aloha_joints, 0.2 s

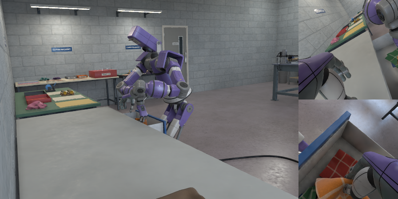R joints 78 7 -95 103 50 -85 5, 280 73 740, 2 -52 -85, -4 85 -52, 0, tips 14 41 123, 23 52 126, 4 53 125, -13 47 122. L joints 45 55 -14 101 -81 71 125, 467 239 891, 8 -22 -97, -34 91 -24, 46, tips 15 -16 124, 21 -77 125, 4 -77 125, -12 -78 122. Torso joints 415. Base. Camera 1126 1773 1257, -47 -86 -18, -87 48 -5
[0.790, 0.965, -0.248, 1.766, -1.416, 1.232, 2.184, 0.48, 0.015, -0.016, 0.124, 0.021, -0.077, 0.125, 0.004, -0.077, 0.125, -0.012, -0.078, 0.122, 1.368, 0.123, -1.651, 1.797, 0.871, -1.479, 0.081, 0.00, 0.014, 0.041, 0.123, 0.023, 0.052, 0.126, 0.004, 0.053, 0.125, -0.013, 0.047, 0.122, 0.415, 0.000, 0.000, 0.000]

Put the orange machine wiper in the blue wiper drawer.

[0.790, 0.965, -0.248, 1.766, -1.416, 1.232, 2.184, 0.48, 0.015, -0.017, 0.124, 0.021, -0.077, 0.125, 0.004, -0.077, 0.125, -0.012, -0.078, 0.122, 1.355, 0.088, -1.659, 1.744, 0.859, -1.465, 0.074, 0.00, 0.019, 0.071, 0.107, 0.018, 0.029, 0.115, 0.005, 0.043, 0.120, -0.012, 0.048, 0.122, 0.415, 0.000, 0.000, 0.000]
